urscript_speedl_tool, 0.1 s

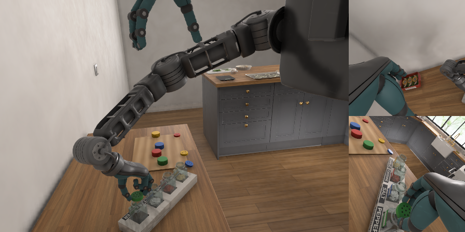R -147 468 600, 0 100 0, 81 0 58, 32, tips 15 24 124, 24 71 125, 6 72 125, -10 42 56. L -11 17 448, 0 100 0, 90 0 44, 96, tips 15 12 123, 21 -106 124, 4 -106 125, -13 -107 122. Base. Camera 591, -2 35 94, 100 6 0

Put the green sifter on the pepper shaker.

speedl(in_tool([0.010, -0.010, 0.020, 0.00, 0.00, 0.00]), a=5) # right
rq_move(209) # right
set_thumb([0.000, 0.000, 0.000]) # right
set_index([0.000, 0.000, 0.000]) # right
set_middle([0.000, 0.000, 0.000]) # right
set_ring([0.000, 0.000, 0.000]) # right
speedl(in_tool([0.000, 0.000, 0.000, 0.00, 0.00, 0.00]), a=5) # left
rq_move(0) # left
set_thumb([0.000, 0.000, 0.000]) # left
set_index([0.000, 0.000, 0.000]) # left
set_middle([0.000, 0.000, 0.000]) # left
set_ring([0.000, 0.000, 0.000]) # left
set_base([0.000, 0.000, 0.00])
